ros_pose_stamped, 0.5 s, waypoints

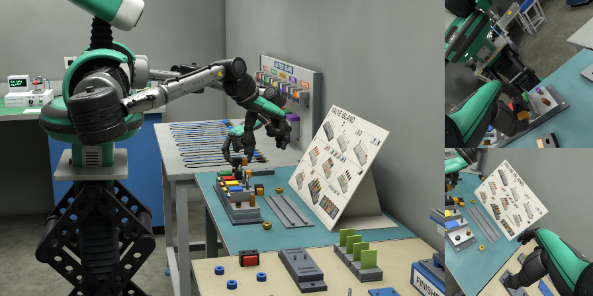R 398 -305 254, 1 -1 -100, 94 35 1, 82, tips 15 -2 124, 24 95 126, 7 95 125, -10 40 66, -21 39 59. L 414 79 119, -5 -8 -100, 100 -2 -5, 42, tips 14 -18 124, 24 -75 126, 6 -75 125, -10 -42 56, -22 -42 51. Base. Camera 79 -1557 582, 16 95 -25, 98 -17 -2
right_pose: {position: {x: 0.3981, y: -0.3052, z: 0.2541}, orientation: {x: 0.570, y: 0.822, z: 0.000, w: 0.006}}
right_gripper: {position: 0.0825}
right_thumb: {thumb_x: 0.0152, thumb_y: -0.0022, thumb_z: 0.1245}
right_index: {index_x: 0.0238, index_y: 0.0952, index_z: 0.1257}
right_middle: {middle_x: 0.0066, middle_y: 0.0954, middle_z: 0.1251}
right_ring: {ring_x: -0.0098, ring_y: 0.0405, ring_z: 0.0661}
right_little: {little_x: -0.0212, little_y: 0.0387, little_z: 0.0595}
left_pose: {position: {x: 0.4138, y: 0.0789, z: 0.1188}, orientation: {x: 0.712, y: 0.701, z: -0.046, w: 0.009}}
left_gripper: {position: 0.0420}
left_thumb: {thumb_x: 0.0139, thumb_y: -0.0181, thumb_z: 0.1242}
left_index: {index_x: 0.0236, index_y: -0.0751, index_z: 0.1256}
left_middle: {middle_x: 0.0059, middle_y: -0.0752, middle_z: 0.1253}
left_ring: {ring_x: -0.0102, ring_y: -0.0422, ring_z: 0.0560}
left_little: {little_x: -0.0218, little_y: -0.0415, little_z: 0.0507}
base: {forward: 0.0000, left: 0.0000, turn_left: 0.000}

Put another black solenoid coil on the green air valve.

right_pose: {position: {x: 0.3986, y: -0.3046, z: 0.2541}, orientation: {x: 0.570, y: 0.822, z: 0.000, w: 0.006}}
right_gripper: {position: 0.0828}
right_thumb: {thumb_x: 0.0153, thumb_y: -0.0029, thumb_z: 0.1245}
right_index: {index_x: 0.0238, index_y: 0.0953, index_z: 0.1257}
right_middle: {middle_x: 0.0066, middle_y: 0.0952, middle_z: 0.1251}
right_little: {little_x: -0.0210, little_y: 0.0386, little_z: 0.0595}
left_pose: {position: {x: 0.4129, y: 0.0776, z: 0.0969}, orientation: {x: 0.713, y: 0.701, z: -0.013, w: 0.010}}
left_gripper: {position: 0.0270}
left_thumb: {thumb_x: 0.0178, thumb_y: -0.0468, thumb_z: 0.1164}
left_index: {index_x: 0.0222, index_y: -0.0598, index_z: 0.1224}
left_middle: {middle_x: 0.0056, middle_y: -0.0603, middle_z: 0.1211}
left_ring: {ring_x: -0.0100, ring_y: -0.0417, ring_z: 0.0562}
left_little: {little_x: -0.0211, little_y: -0.0407, little_z: 0.0511}
base: {forward: 0.0002, left: 0.0001, turn_left: 0.000}
